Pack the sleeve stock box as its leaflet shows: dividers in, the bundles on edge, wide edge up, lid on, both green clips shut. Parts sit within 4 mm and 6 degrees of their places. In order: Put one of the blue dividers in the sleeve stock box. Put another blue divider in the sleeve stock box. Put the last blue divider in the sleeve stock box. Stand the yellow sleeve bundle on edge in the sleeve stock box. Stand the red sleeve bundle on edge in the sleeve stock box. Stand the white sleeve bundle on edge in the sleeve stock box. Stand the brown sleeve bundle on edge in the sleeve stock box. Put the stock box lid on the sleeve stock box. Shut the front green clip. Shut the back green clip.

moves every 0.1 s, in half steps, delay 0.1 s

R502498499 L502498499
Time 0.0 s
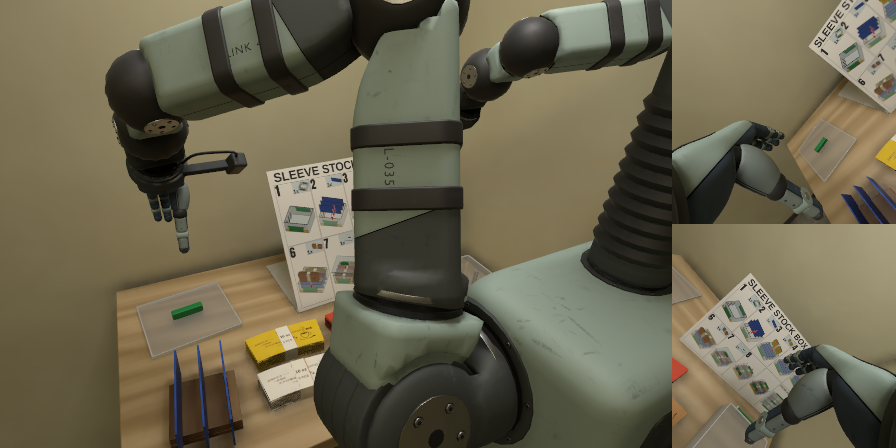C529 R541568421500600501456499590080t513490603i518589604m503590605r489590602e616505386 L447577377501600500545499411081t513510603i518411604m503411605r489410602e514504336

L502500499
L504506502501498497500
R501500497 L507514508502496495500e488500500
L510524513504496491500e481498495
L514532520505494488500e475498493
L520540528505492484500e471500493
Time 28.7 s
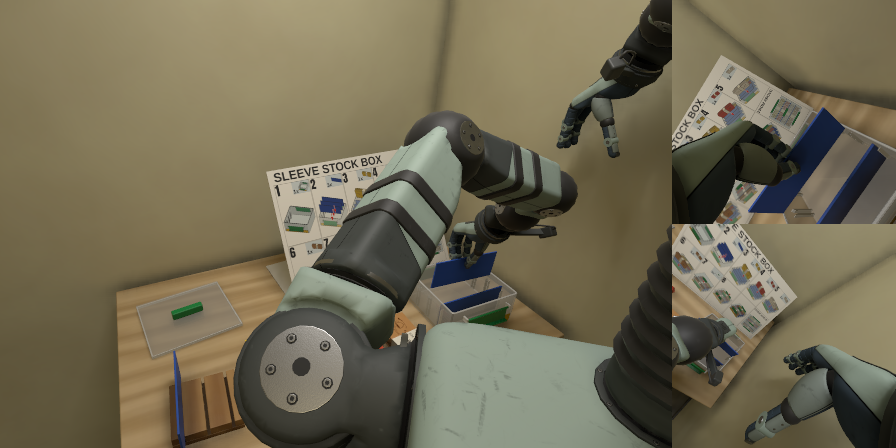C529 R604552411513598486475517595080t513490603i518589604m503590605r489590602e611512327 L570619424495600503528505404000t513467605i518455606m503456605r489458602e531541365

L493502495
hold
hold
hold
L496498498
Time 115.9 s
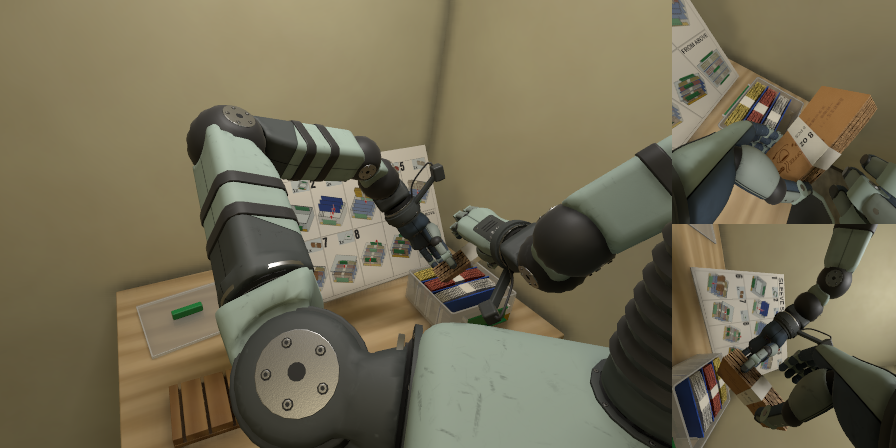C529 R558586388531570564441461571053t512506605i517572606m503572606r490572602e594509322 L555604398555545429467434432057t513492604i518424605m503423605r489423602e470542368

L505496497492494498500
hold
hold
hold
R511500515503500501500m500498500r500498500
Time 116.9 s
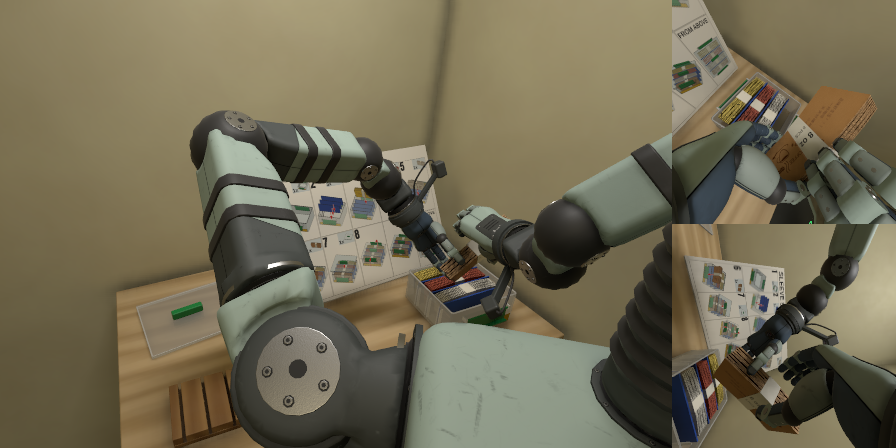C529 R562589396530569566441459570046t513509605i517569606m503566606r490567602e598513328 L557603398559539429469429436057t513492604i518424605m503423605r489423602e470544369

R504506502t500503500i500495500m500494500r500495500
Rt500503500i500494500m500494500r500495500
Rt500504500i500494500m500494500r500496500
Rt500504500i500493500m500494500r500496500
Rt500505500i500493500m500494500r500496500
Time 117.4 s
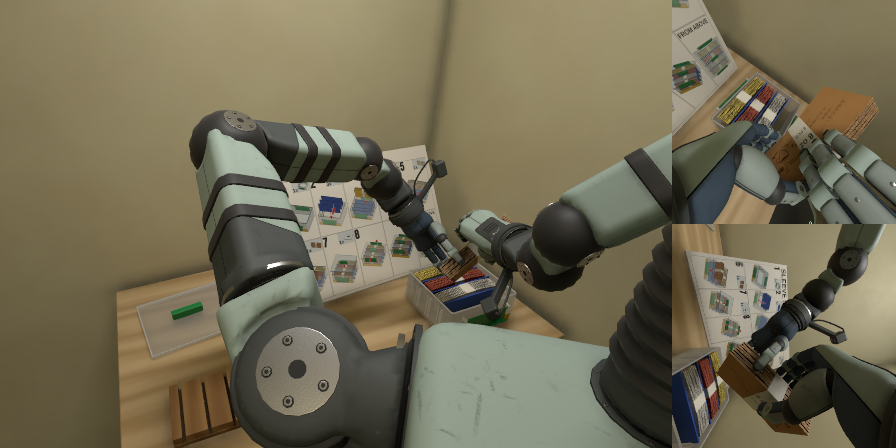C529 R562591397530569566441459570035t513512605i517562606m503558606r490560602e599513329 L557603398559539429469430436057t511492604i518424605m503423605r489423602e470544369

Rt500506499i500493499m500500499r500496500 Lt501480497r501505501
Rt500506499i500493499m500501499r500496500
Rt500506499r500496500
Rt500503499i500497499m500497499r500494500
Rt501508498i500495498m500495499r500499500 Lt502479497m500506500r500503500
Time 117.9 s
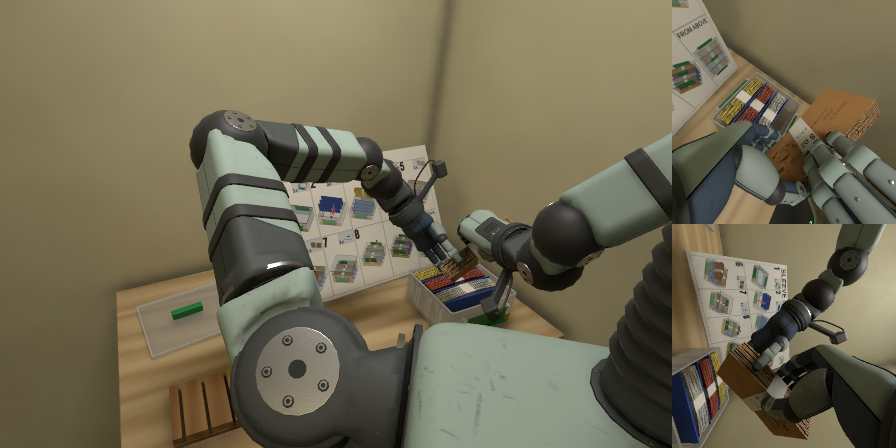C529 R562591397530569566441459570024t513518604i517555606m503556605r490554602e599513329 L557603398559539429469430436057t511493604i518424605m503423605r490423602e470544369

Rt501512498i500493498m500495499r500498499 Lt501484499i500509500m500504500
L500498500t500495500i500503500m500501500r500501500
Lt500501500i500499500m500499500r500499500
Rr500499500 L500498500
Ri500493498 Li500499500m500499500r500499500
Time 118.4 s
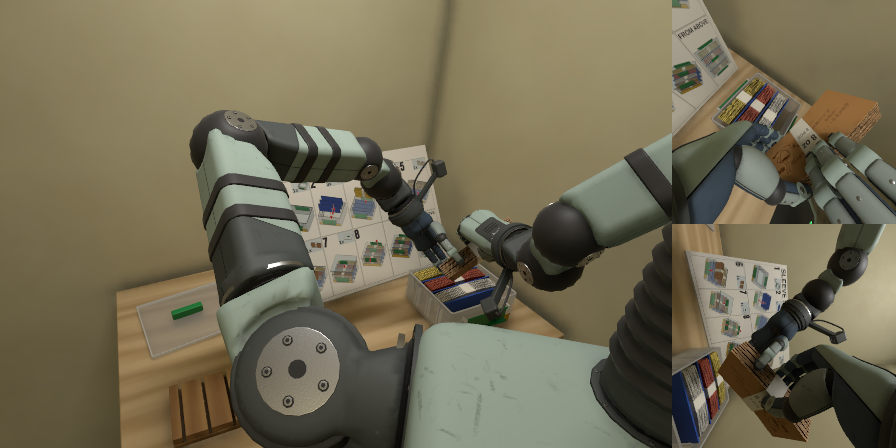C529 R562591397530569566441459570022t513519605i518554605m503554605r490553602e599513329 L557603398559539429469430436059t511495604i518423605m503422605r490422602e470544369

L499496498t501500500i500499500m500499500r500499500
L497496502t500502500i500497500m500497500r500497500
L490492510t500508500i500495500m500494500r500494500
L481486520t501513499i500491499m500491500r500493500
L470478533t501509500i500494500m500494500r500494500
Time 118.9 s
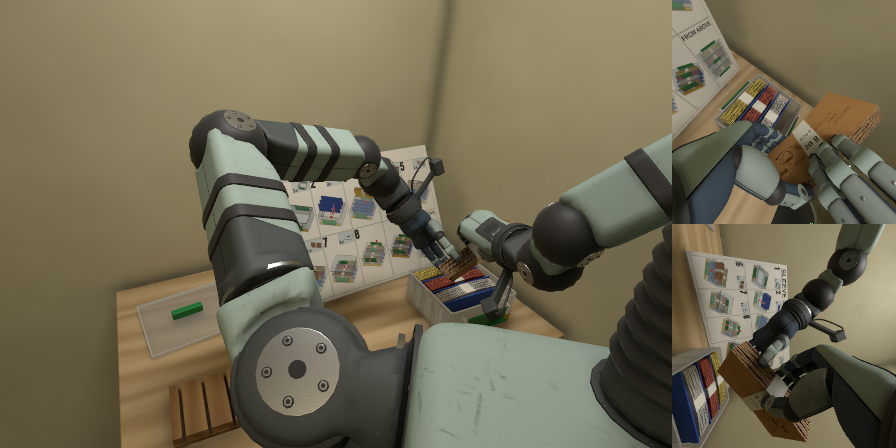C529 R562591397530569566441459570022t513519605i518554605m503554605r490553602e599513329 L555602400559539429469430436070t511500604i518418605m503417605r490417602e470543369

L456474541502498503500t501504500i500498500m500498500
Rt499511497r500498499 L425480538506492515500m500501500r500499500
R502498499499502503500 L394490528511484528500t500499500i500503500m500502500r500501500
R506502503490502506500 L375506511513480534500t500499500i500502500m500502500r500502500e464464461
R513508511476502511500 L369518496514480536500m500502500r500502500e457472457
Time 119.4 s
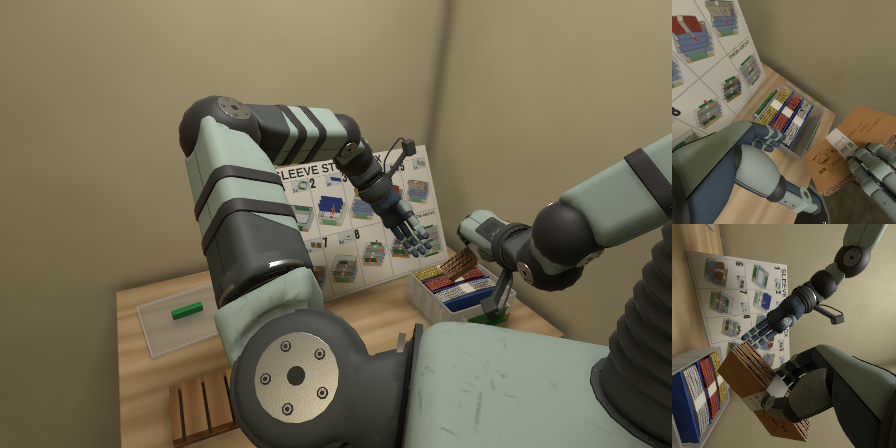C529 R562591397530570565442459570022t513519604i518554605m503554605r489553602e601513329 L536599410558550436484430430079t512506604i518416605m503414605r490413602e465536363

R525518527462502519500 L371528491514482536500
R535528542452504525500 L372530490514482533500
R541534548448504525500 L372532490514484533500
R540538546448502525500 L369534487514486533500
R533540539453502522500 L369534487515486531500
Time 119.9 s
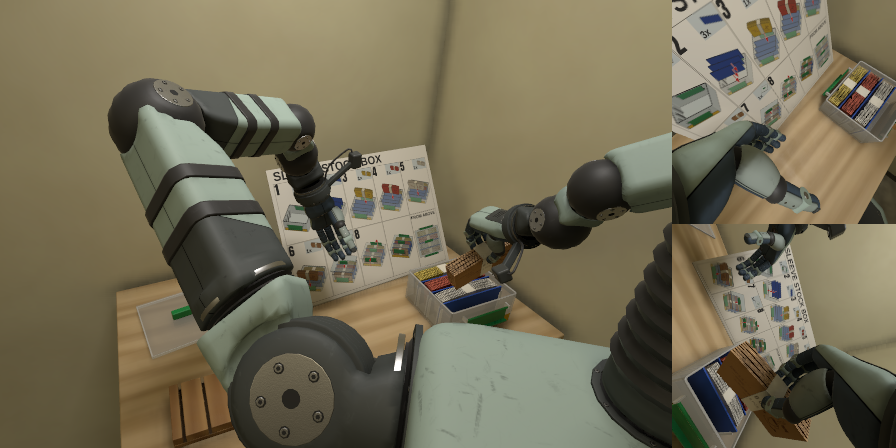C529 R570599405516593532450479584022t513519604i518554605m503554605r489553602e622522333 L502607410549573453515440422077t512506604i518416605m503416605r490415602e453532351

R528540533460502518500 L371536488517486530500
R520536523469502515500 L371536491518488531500e457520465
R515532514478502510500 L372538492520488530500
R507522505488502507500 L374538493520488530500
R503514501495500503500 L374540493521490529500
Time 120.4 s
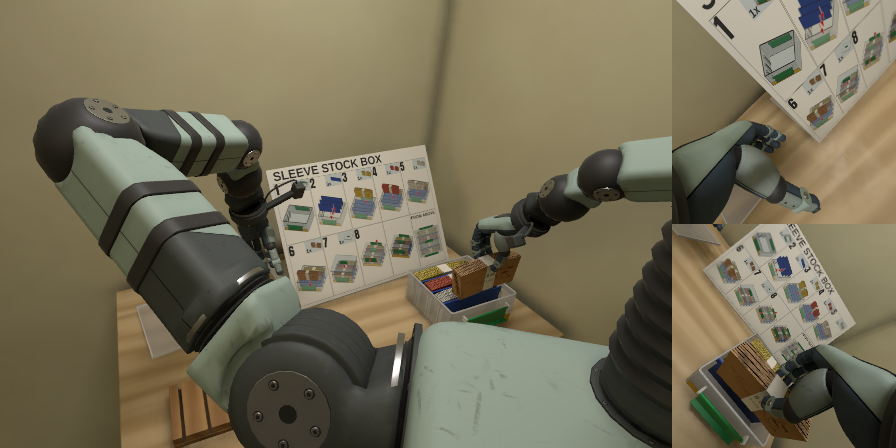C529 R575608411503600505454497588022t513519604i518554605m503554605r489553602e626530338 L471616409534589469536457417077t512506604i518416605m503416605r490415602e443536342

R503506498498500501500 L378540496521492529500
L385542496521492529500
L401540499520492528500e477530476
L415540500519492526500e493506488
L438534501517494522500e505490502
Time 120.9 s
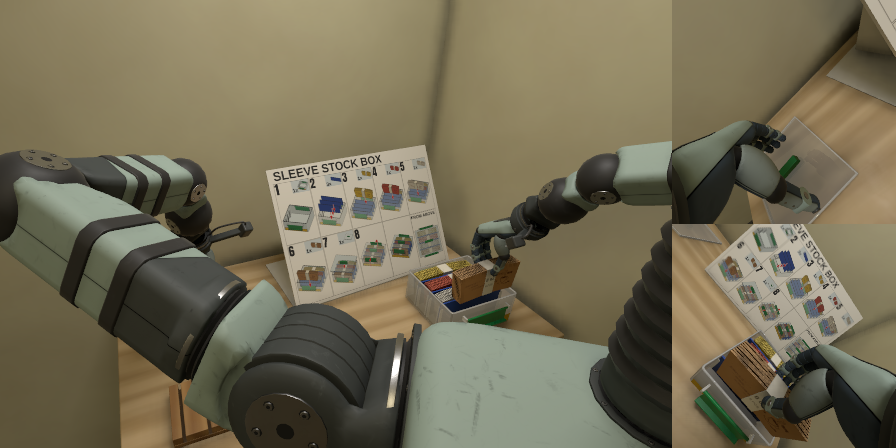C529 R575610411501600502454499589022t513519604i518554605m503554605r489553602e626532339 L438629410511599491551486415077t512506604i518416605m503416605r490415602e433545333

L461528499514496517500e509490511
L480520497509496511500e508494514
L494512497e508496514
L501506497
L501500497
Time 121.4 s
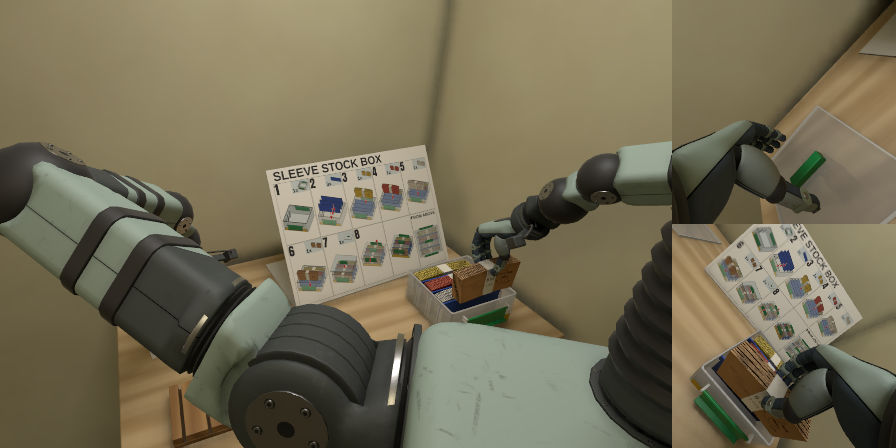C529 R576610412501600502454499589022t513519604i518554605m503554605r489553602e626532339 L430635410500600499555499416077t512506604i518416605m503416605r490415602e435543335

L501496497503500501500
hold
R501498497t499511498m501496498
L502498499
hold
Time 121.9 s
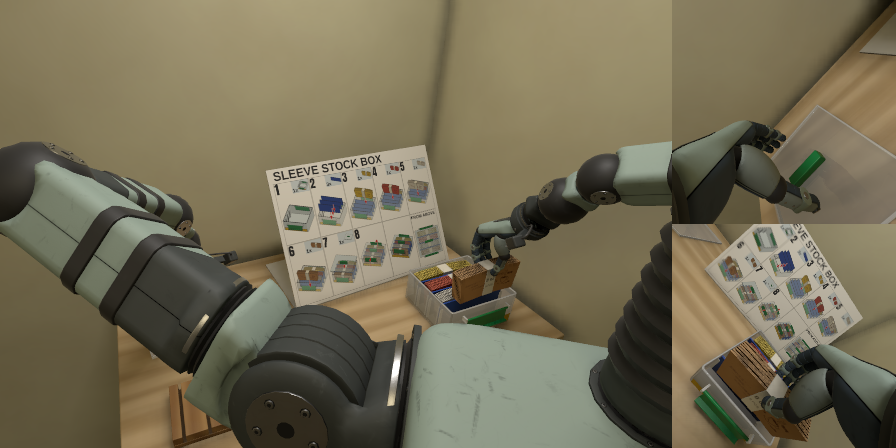C529 R575610411501600502454499589022t513519604i518554605m503553605r489553602e626532339 L430635410500600500555500416077t512506604i518416605m503416605r490415602e435543335

R502500499499500503500 Lt500496500i500504500m500504500r500503500
R503502501498498508500 Lt500492500i500508500m500507500r500507500
R504512500498498508500 Lt500489500i500510500m500510500r500510500
R503528498 Lt500489500i500511500m500511500r500511500
R501544497 Lt500489500i500511500m500511500r500511500
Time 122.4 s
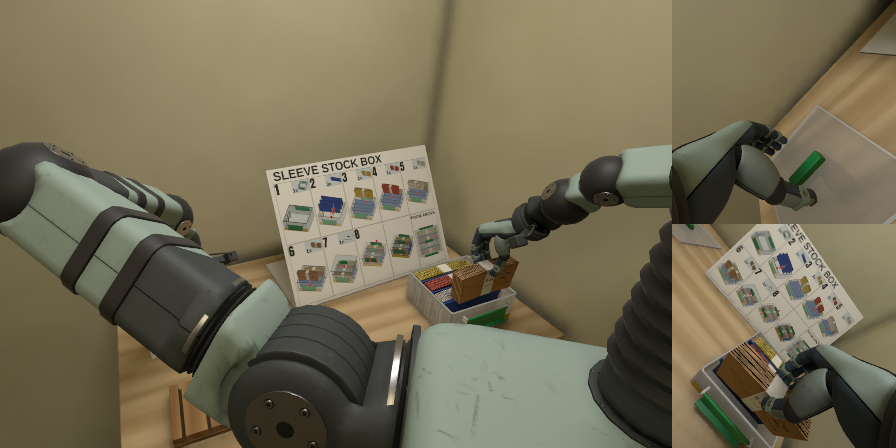C529 R576611412498600501453498588022t512518604i518553605m504553604r489553602e628533340 L430635411500600500555500416063t512498604i518423605m503422605r490421602e435543335

R499556498 Lt500494500i500507500m500511500r500511500
R501554497e504540519 Lt500495500i500505500m500505500r500505500
R502542496501500502500e504534516 Lt500496500i500504500m500504500r500505500
R503526498
R502514499 Lt500499500i500501500m500501500
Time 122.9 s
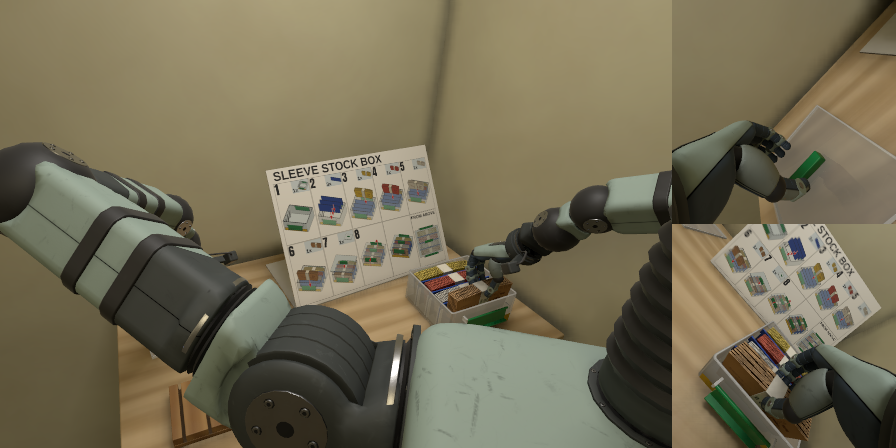C529 R576624412497600501453498588022t512518604i518553605m504553604r489553602e629541343 L430636411500600500555500416040t512488604i518435605m503435605r490434602e435543335

R501506497 Lt501493499i500505499m500503499
Lt500498500i500501500m500501500
Lt500494500i500504500m500502500
Lt500502501i500498501m500499501
Lt500502500i500498500
Rt501512497m500497499 Lm500499500
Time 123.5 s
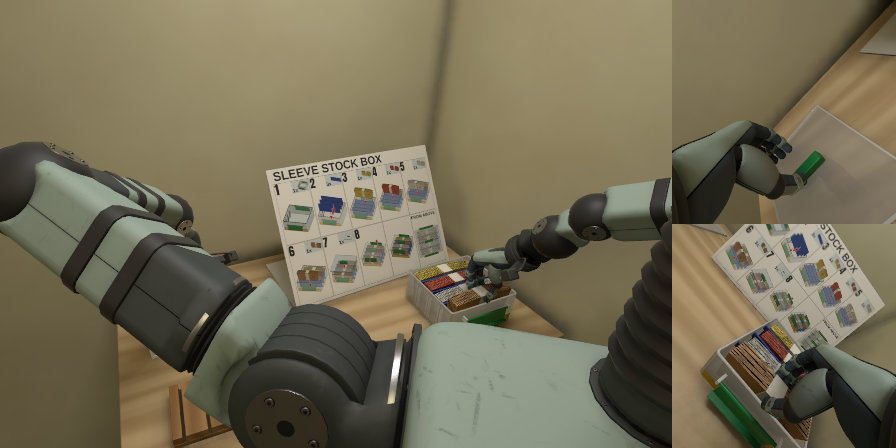C529 R576626412497600501453498588022t512518604i518553605m504553604r489553602e629542344 L430635411500600500555500416031t513482604i518439605m503438605r490436602e435543335

Rt500509498i499496499
R501500497t500503500i500499500m500499500r500499500
Rt500499500i500501500m500501500r500501500
hold
R501496497t500499500i500501500m500501500r500502500
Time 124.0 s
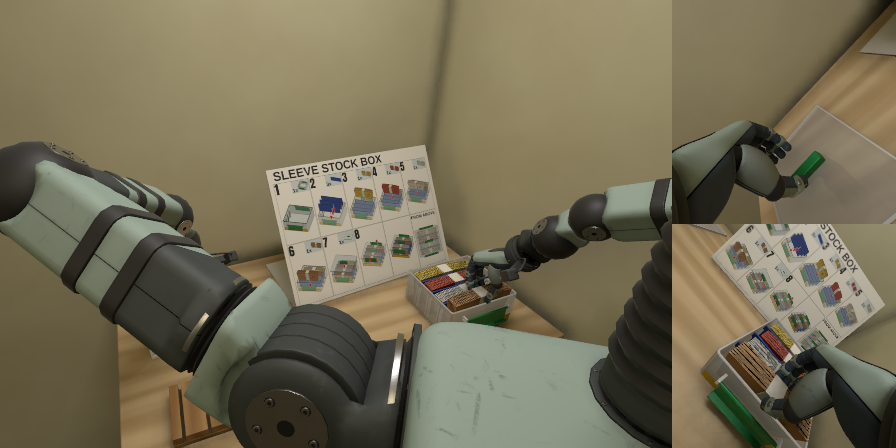C529 R576627412497600501453498588025t513517605i518555605m504554605r489553602e629542344 L430635411500600500555500416035t513485604i518437605m503437605r490436602e435543335

Ri500501500m500501500
R502492499t500497500i500503500m500503500r500503500
R502484499t500495500i500509500m500509500r500509500
R501472497t500492500i500512500m500512500r500513500
R501456497t500491500i500513500m500513500r500514500
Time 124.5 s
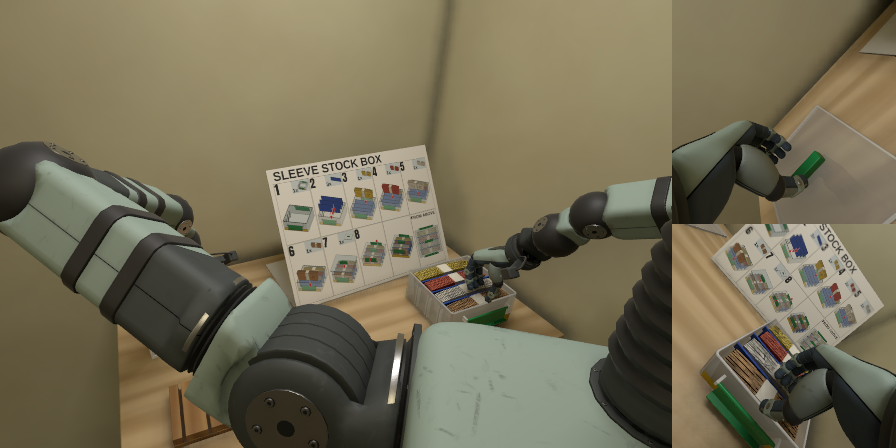C529 R576625412497600501453498588031t513514605i518558605m504558605r489558602e629541344 L430635411500600500555500416035t513485604i518437605m503437605r490436602e435543335

R501442497t500490500i500512500m500513500r500513500
R501448497t500489500i500512500m500512500r500512500
R501462497t500488500i500512500m500512500r500511500
R501480497t500489499m500511500r500511500
R502488499t500491498i500507499m500511500r500511500
